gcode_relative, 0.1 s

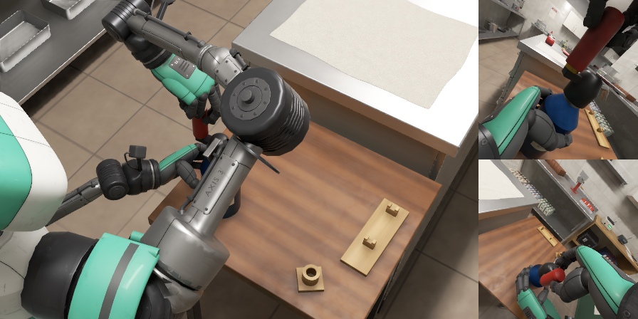R 459 -139 265, -3 -3 -100, -7 -100 3, 19, tips 14 30 123, 24 64 125, 6 65 125, -10 43 56, -22 42 51. L 448 -191 100, -1 -95 -31, -100 1 0, 68, tips 16 -7 124, 21 -88 125, 4 -90 125, -12 -91 121, -27 -90 109. Camera -235 -449 1135, 57 19 -80, 31 -95 0

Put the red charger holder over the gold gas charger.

T1 G91 G1 X-0.3 Y-0.3 Z-1.0 A-0.2 B0.4 C-9.0 S4.5
T2 G91 G1 X0.0 Y0.0 Z0.0 A0.0 B0.0 C0.0 S52.9
